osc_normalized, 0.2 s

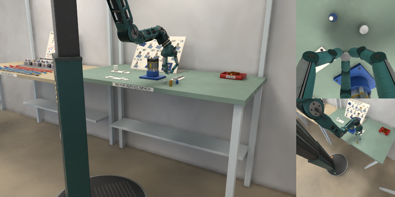R 491 163 919, 1 0 -100, -83 55 -1, 15, tips 0 -16 151, 14 8 152, -13 8 152. Base. Camera -227 -1204 1166, 38 89 -26, 92 -39 0

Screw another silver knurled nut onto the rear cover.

[-0.009, 0.072, 0.327, 0.001, -0.002, 0.348, 0.99, 0.000, 0.000, 0.000, 0.000, 0.000, 0.000, 0.000, 0.000, 0.000, 0.000, 0.000, 0.000]
